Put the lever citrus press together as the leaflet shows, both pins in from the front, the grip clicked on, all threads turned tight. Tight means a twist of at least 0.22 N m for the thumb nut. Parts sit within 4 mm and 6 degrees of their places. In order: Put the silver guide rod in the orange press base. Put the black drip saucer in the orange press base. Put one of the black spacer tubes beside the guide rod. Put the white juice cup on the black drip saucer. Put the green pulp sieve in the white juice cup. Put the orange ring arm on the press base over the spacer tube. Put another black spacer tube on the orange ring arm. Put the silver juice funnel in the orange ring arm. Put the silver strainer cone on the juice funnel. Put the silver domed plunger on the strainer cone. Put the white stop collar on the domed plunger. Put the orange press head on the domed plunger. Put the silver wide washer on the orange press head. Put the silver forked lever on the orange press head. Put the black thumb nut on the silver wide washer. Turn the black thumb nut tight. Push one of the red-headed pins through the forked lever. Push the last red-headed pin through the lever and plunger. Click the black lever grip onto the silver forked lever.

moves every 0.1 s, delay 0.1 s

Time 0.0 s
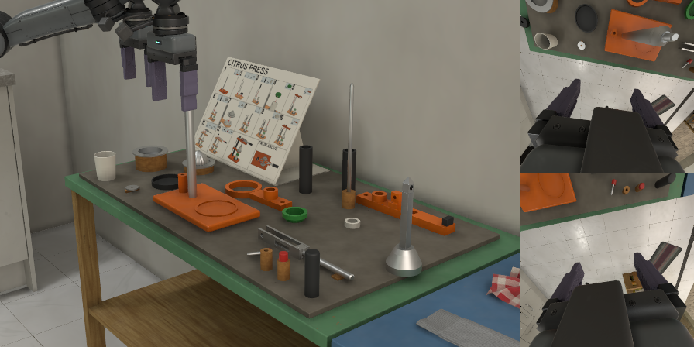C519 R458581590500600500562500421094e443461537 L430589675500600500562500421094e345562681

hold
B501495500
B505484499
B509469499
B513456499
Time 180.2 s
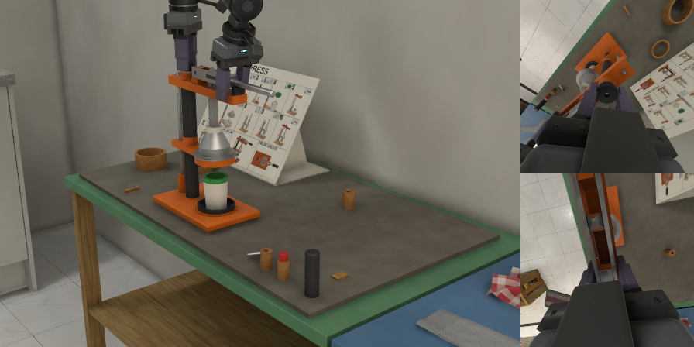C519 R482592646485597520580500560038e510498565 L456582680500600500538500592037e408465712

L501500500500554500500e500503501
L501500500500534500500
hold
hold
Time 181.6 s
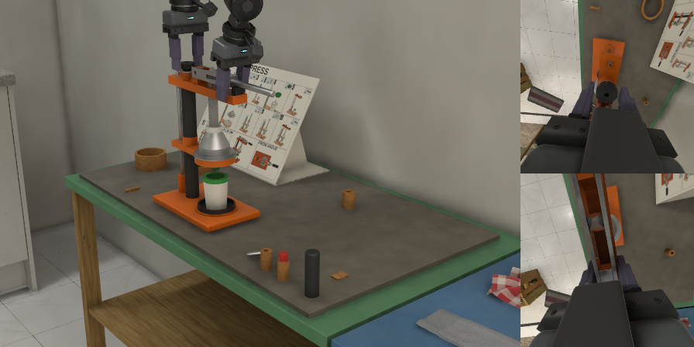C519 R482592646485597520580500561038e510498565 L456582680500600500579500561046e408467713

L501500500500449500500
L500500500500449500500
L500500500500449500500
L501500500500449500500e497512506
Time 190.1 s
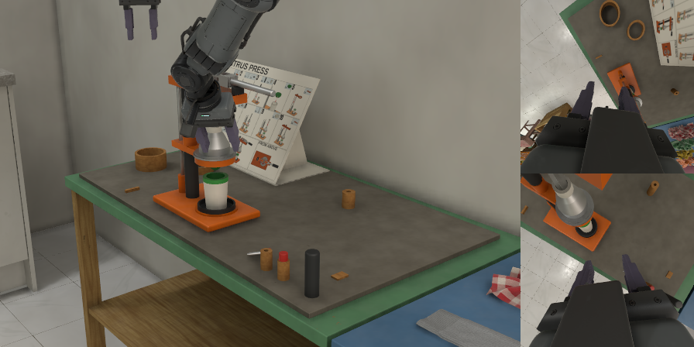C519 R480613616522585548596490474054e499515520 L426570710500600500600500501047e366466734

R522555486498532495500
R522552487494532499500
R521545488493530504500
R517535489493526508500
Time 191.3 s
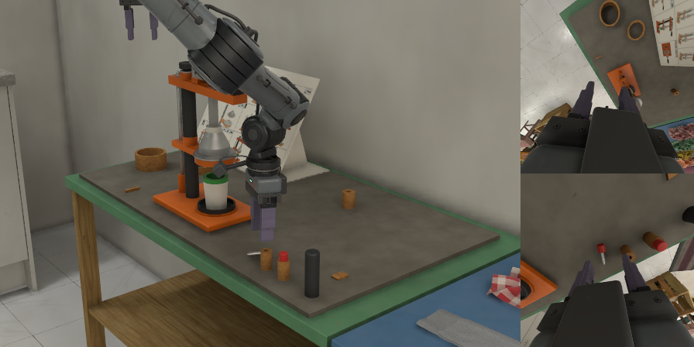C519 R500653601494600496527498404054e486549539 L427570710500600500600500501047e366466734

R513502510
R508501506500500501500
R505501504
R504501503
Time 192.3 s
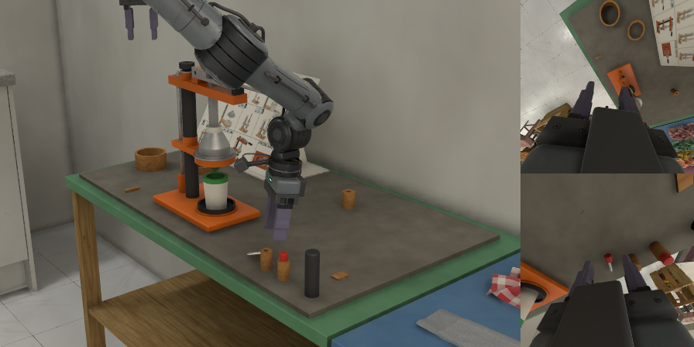C519 R506655605487599497524501403054e488549549 L427570711500600500600500501047e366466734

R498514500
R497519500500499500500
R497521499
R497518499
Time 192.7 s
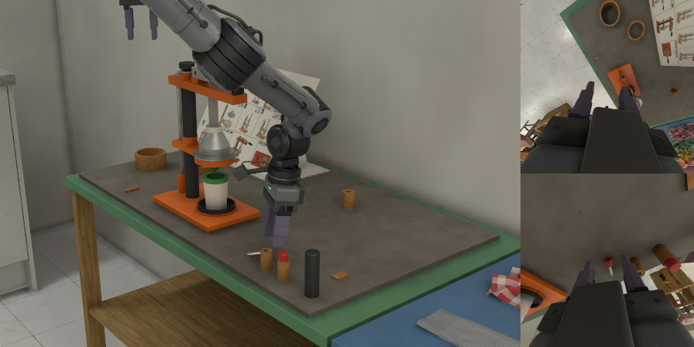C519 R505660605487599497524500403043e486551551 L426570710500600500600500501047e366466734

R498512500
R500506500
hold
hold
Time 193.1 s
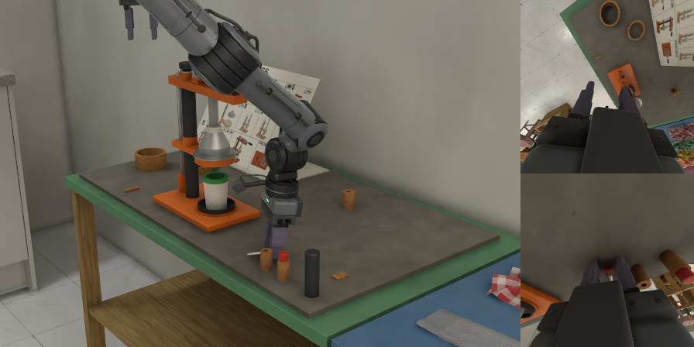C519 R504666605487599497525501403034e484553554 L426570711500600500600500501047e366466734

hold
R500500500500500500466
hold
hold
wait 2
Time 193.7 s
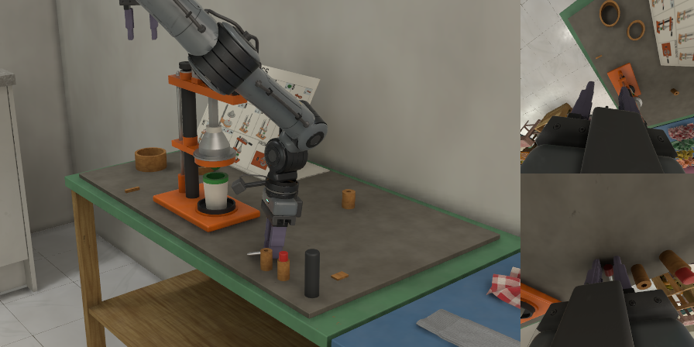C519 R504666605487599497525501403018e484553554 L427570710500600500600500501047e366466734

hold
R500496500
R499490500500499500500
R496482497500494498500
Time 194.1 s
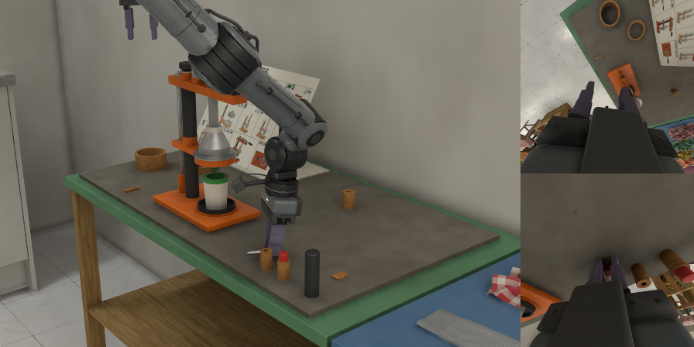C519 R504665605487599497525501403016e484553554 L426570711500600500600500501047e366466734

R490474492501486495500
R483473489502478492500
R478476489503473491500
R476480492502470492500e505486473
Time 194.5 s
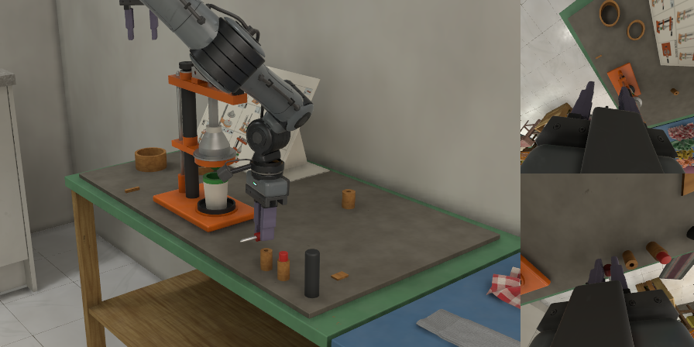C519 R499654601497600497549499413016e486549541 L427570710500600500600500501047e366466734

R477484496501468492500e505488483
R479488501500468492500e503493491
R478491504498469492500e502497498
R480492508497469492500e502499504
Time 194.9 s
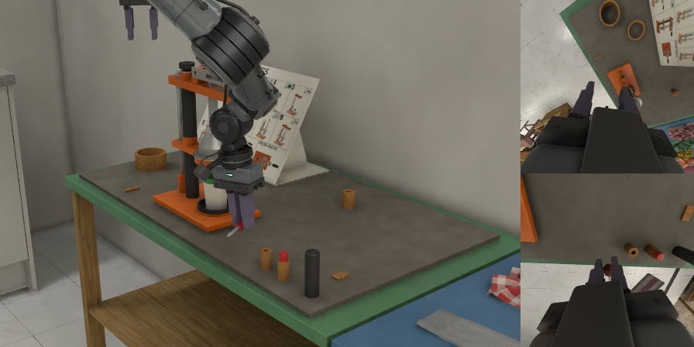C519 R489647600511599500583491446016e488544532 L426570710500600500600500501047e366466734

R481492513497468492500e503500509
R482492516497469492500
R483491517497470492500
R484489520498469492500
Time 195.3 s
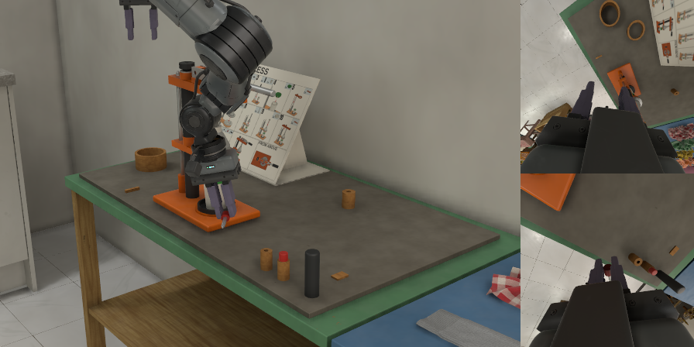C519 R480643606522597503597478491016e489544536 L426570710500600500600500501047e366466734

R484487521499469492500
R484485522499470492500e509493516
R484483524500470492500e512490519
R484481525500470493500e513488519
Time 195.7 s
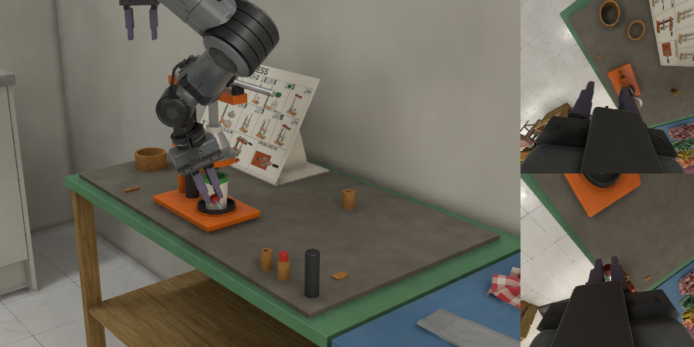C519 R473637616530594514587466536016e492543542 L426570710500600500600500501047e366466734

R484478525501469494500
R484475525502469494500
R484473525502469495500
R482471526502469496500
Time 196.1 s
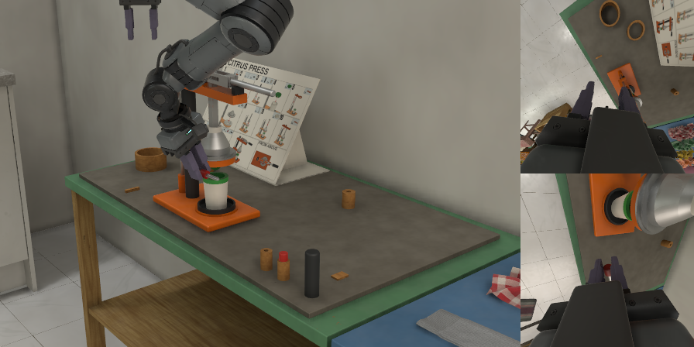C519 R465625628528590532552457574016e499534552 L427570710500600500600500501047e366466734

R482469526502469496500e514475519
R482467524502469497500
R482465524503469498500
R481463523503469498500
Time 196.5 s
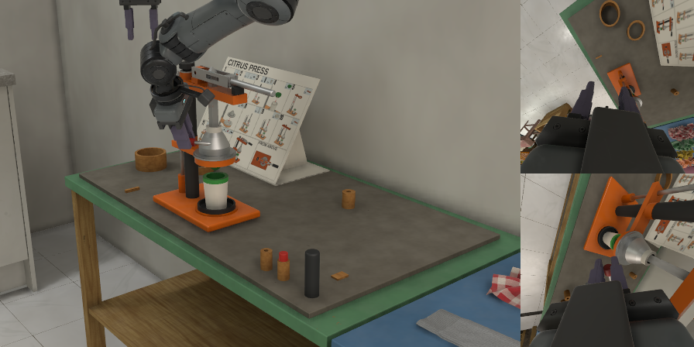C519 R458613638516588544515453587016e504526558 L427570711500600500600500501047e366466734

R481462523502469498500
R481460522502469499500e508469517
R481459521501469500500
R485462519501472499500
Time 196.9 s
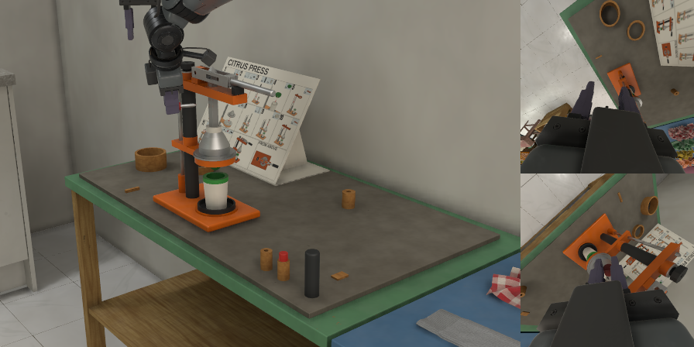C519 R449595648495586550472450582016e508513563 L426570711500600500600500501047e366466734

R491469517501477500500
R497480514500484500500
R503490511500492500500
R505496508
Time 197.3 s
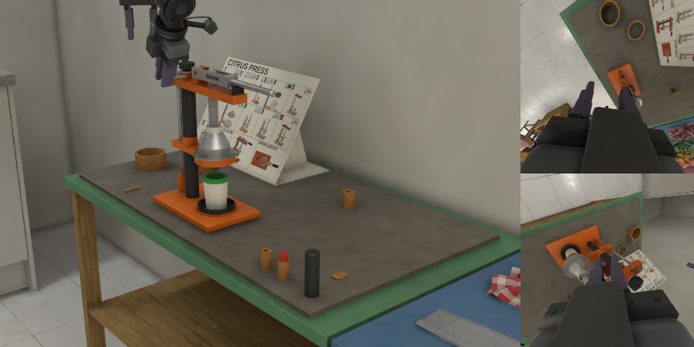C519 R446584655480586547448450570016e509503569 L427570711500600500600500501047e366466734

R504499504
R503500502
R502500502
hold
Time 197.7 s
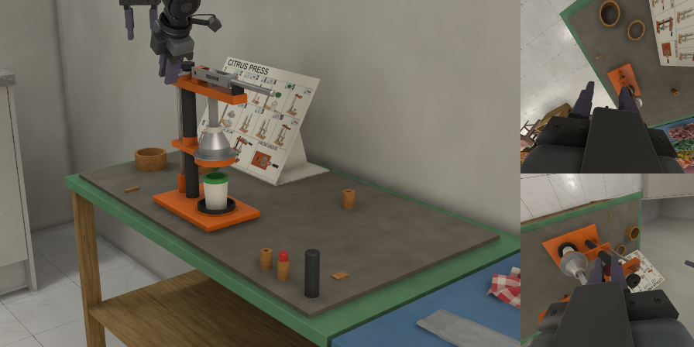C519 R448583657480586547448450569016e509502570 L426570710500600500600500501047e366466734

hold
R501500500
R501500500500499500500
hold
hold
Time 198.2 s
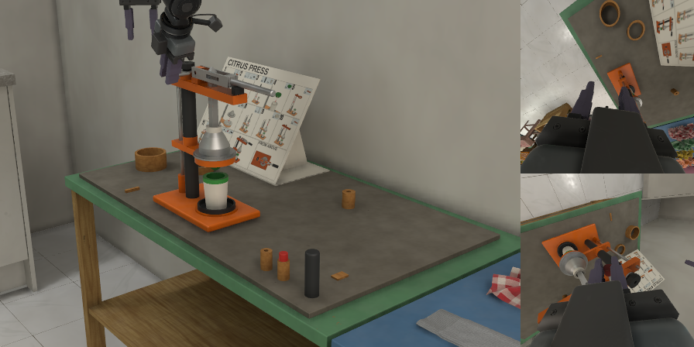C519 R448583657479586547448450569016e509502570 L427570710500600500600500501047e366466734

hold
R503499502
R506499504500499500500
R507500505
R508500506
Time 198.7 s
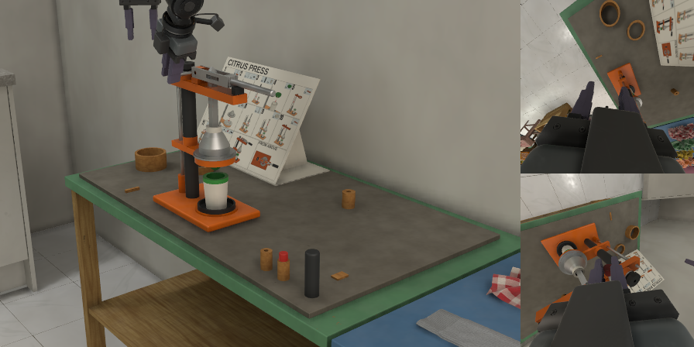C519 R449583658479586547447450569016e509502570 L426570711500600500600500501047e366466734

R508500506
R507500506
R508500506e500496502
R509499507
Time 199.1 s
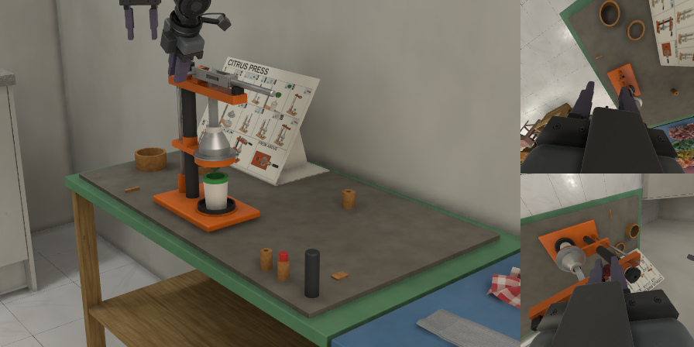C519 R453583660479586546447450568016e509502570 L426570710500600500600500501047e366466734

R510500507
R510500507
R507500506
R505500504500500500500
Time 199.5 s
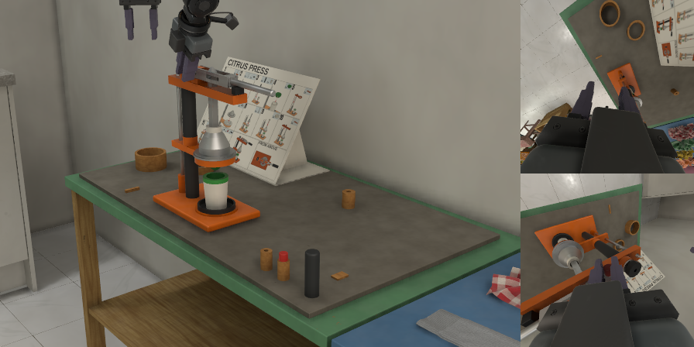C519 R457583663479586547447450568016e509500570 L426570711500600500600500501047e366466734

hold
hold
R501500500500500500518
hold
hold
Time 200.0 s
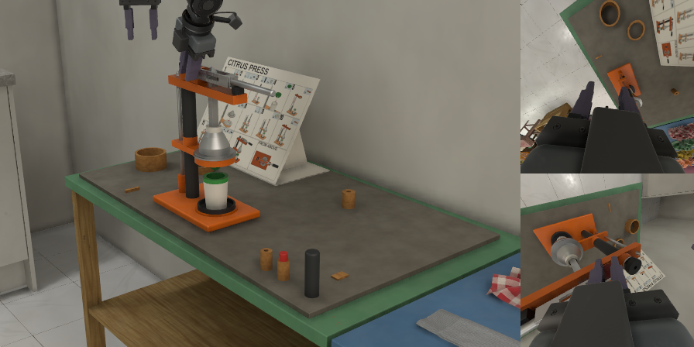C519 R458583664478586546447450568016e509500571 L426570710500600500600500501047e366466734

hold
hold
hold
R499499499
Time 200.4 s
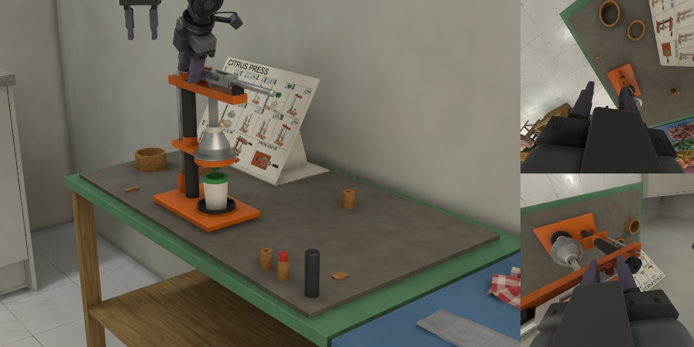C519 R458583664478586546447450568034e509500571 L427570710500600500600500501047e366466734

R501494497
R503488493
R507484481498502501500
R510485469496505501500
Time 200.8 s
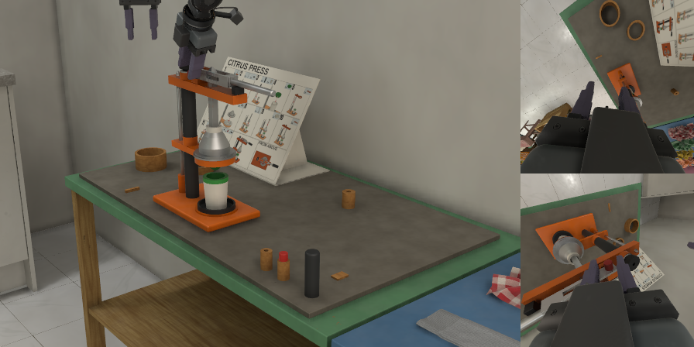C519 R459579662478586546447450569034e510499569 L426570711500600500600500501047e366466734

R512502458493510502500e503493468
R512522451491514504500e501502465
R511531447490516506500
R510531447490517507500
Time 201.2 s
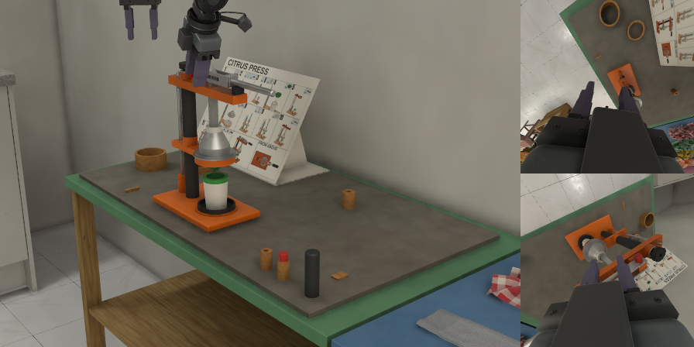C519 R464583642482590540463456582034e511496555 L427570711500600500600500501047e366466734

R511531448490517507500
R513531449490517508500
R516531450491517509500
R520532452492518509500
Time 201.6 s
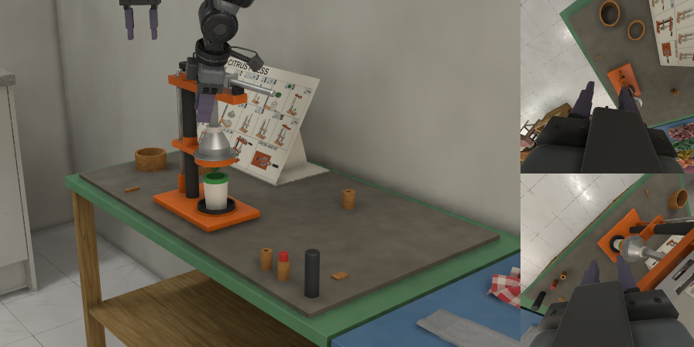C519 R470597619480593531491466594034e508502536 L426570711500600500600500501047e366466734

R523532454493519510500e486502463
R526531457494519511500
R530530460495519512500 L500500500
R532531462496519512500
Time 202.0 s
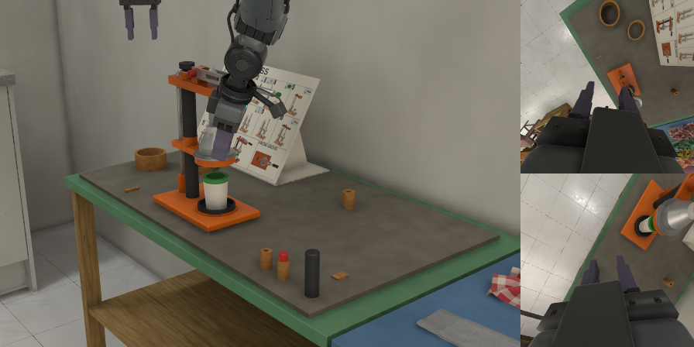C519 R480611599473592529523477595034e502504519 L427570710500600500600500501047e366466734

R535530465497519512500
R539529468498519512500
R541529470499519512500
R541529471500520512500
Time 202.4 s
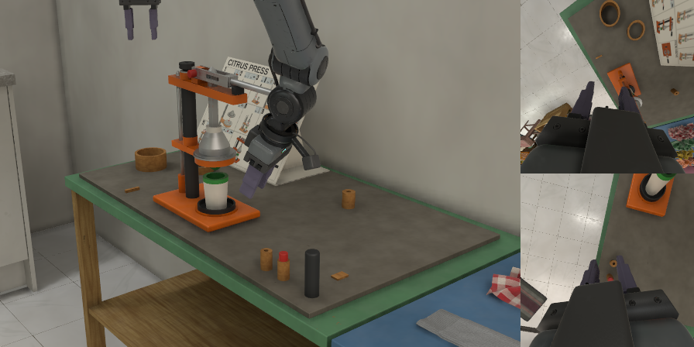C519 R497624584465587534553488584034e498507514 L426570710500600500600500501047e366466734

R539528473501520512500e502516511
R536527476502518511500
R523527488502513507500
R508527499501508504500
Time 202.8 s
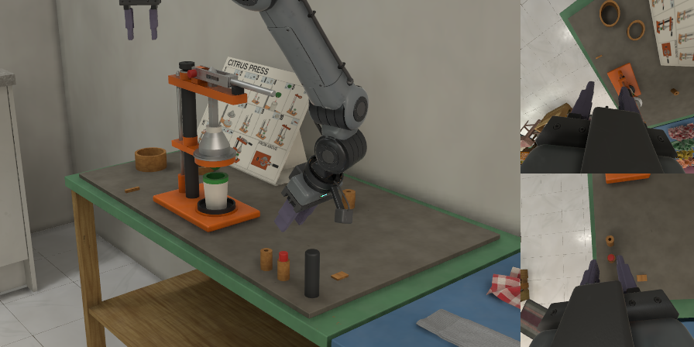C519 R513636573462580546576498565034e499515519 L427570710500600500600500501047e366466734

R499520505
R497512506500501500500
R498506504
R499504502
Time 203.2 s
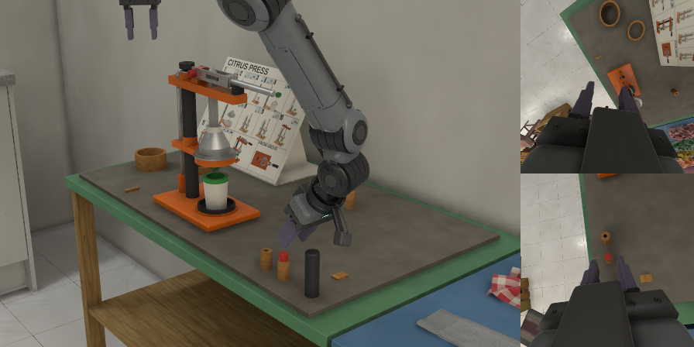C519 R513644575461578549579500562034e498522524 L426570710500600500600500501047e366466734

R500502501
R500501501
hold
hold
hold
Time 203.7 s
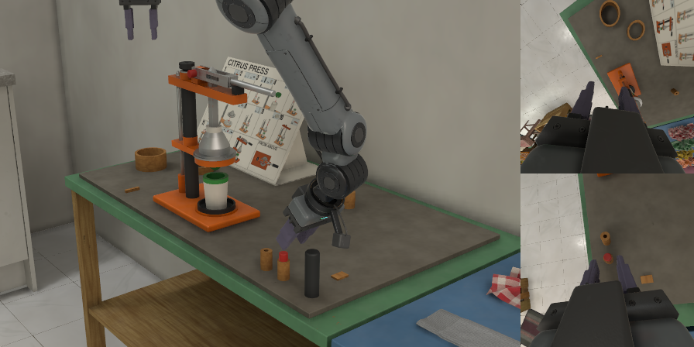C519 R512645575462578549579500562034e498523524 L426570710500600500600500501047e366466734

R497505503
R494511507500501500500
R492515510
R491517510
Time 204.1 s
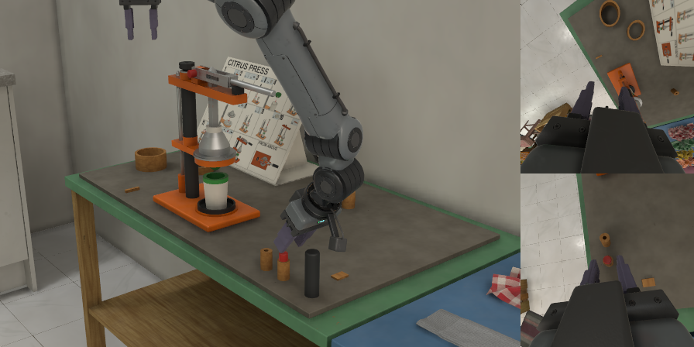C519 R511648577462578549579500561034e498525525 L426570711500600500600500501047e366466734

R493514509
R495510506
R498505502500501499500
R499501501
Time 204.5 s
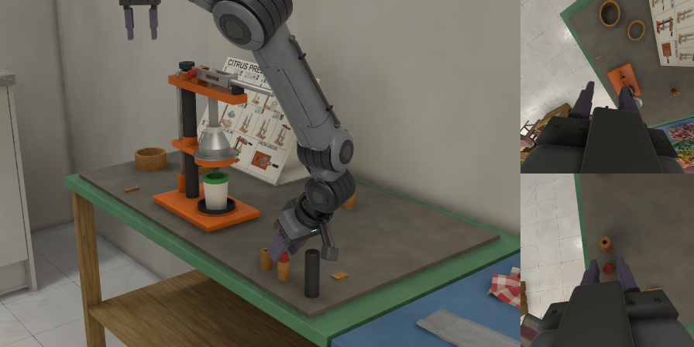C519 R508654581462578549579500561034e497530529 L426570711500600500600500501047e366466734

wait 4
R500500500500500500466
hold
hold
hold
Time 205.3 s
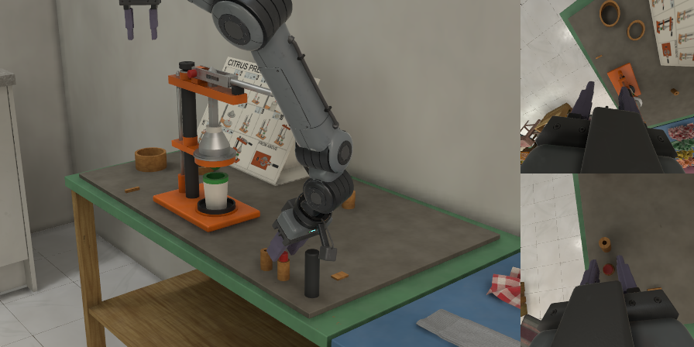C519 R508654581463579550580499560034e496530529 L426570710500600500600500501047e366466734

hold
hold
hold
hold
R500497500
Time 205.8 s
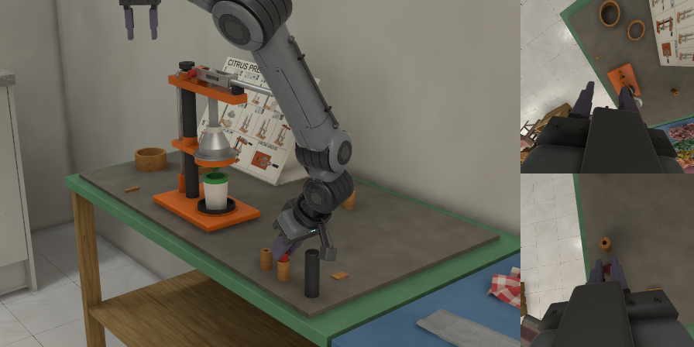C519 R508654581463579550580499560016e496530529 L426570710500600500600500501047e366466734

R500490500
R501483500
R501477499
R498473501500498499500
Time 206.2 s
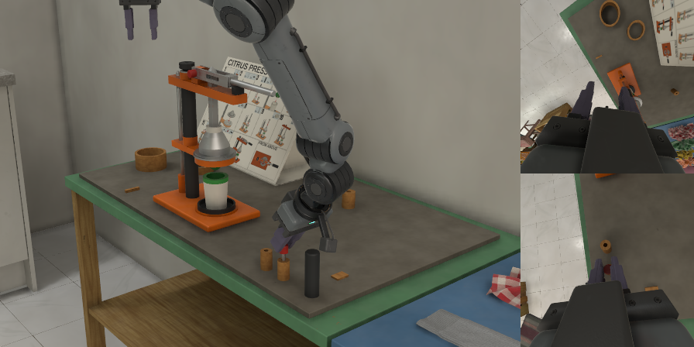C519 R508648581463579549580499560016e497527526 L426570710500600500600500501047e366466734

R496470504499496496500
R490470510498492490500
R482474518497487482500e502474486
R476478525498484477500
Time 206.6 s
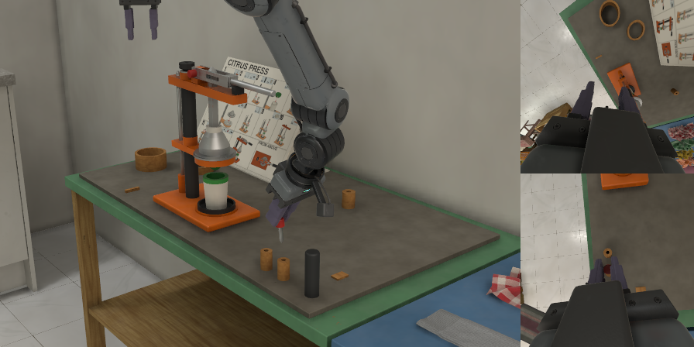C519 R505635584469584544573492568016e498516518 L427570710500600500600500501047e366466734

R475478528499483475500
R476478527501484474500
R477477528504486475500
R477477528506487476500
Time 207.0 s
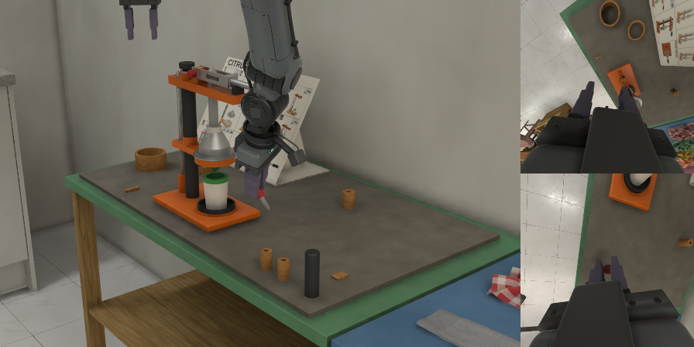C519 R494626596493592539546468583016e498510514 L426570711500600500600500501047e366466734

R476477530508488476500
R475476531510490478500
R474475531512491480500e498512503
R475475531514491481500e498517506
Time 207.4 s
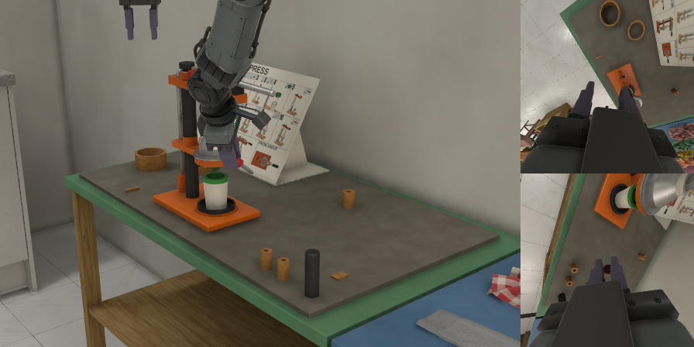C519 R483615610516584551516446583016e496512513 L426570711500600500600500501047e366466734

R475474531516492482500e496526510
R474474531517494485500e495533514
R474474531518495487500e493537519
R474473531519495489500e490538521
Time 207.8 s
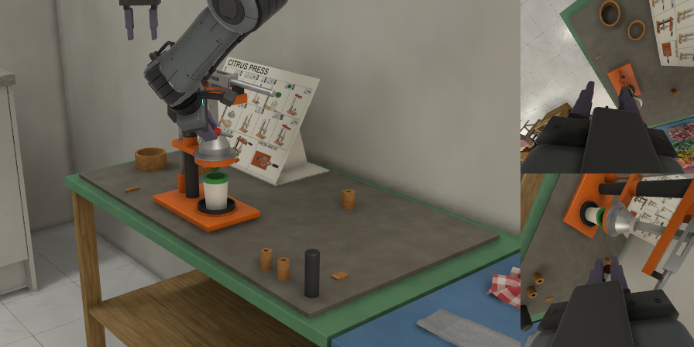C519 R471603623528565571492428569016e495522518 L426570710500600500600500501047e366466734

R473473530520496491500e489537523
R472473530520497493500
R472473531520498496500
R476475529518498499500
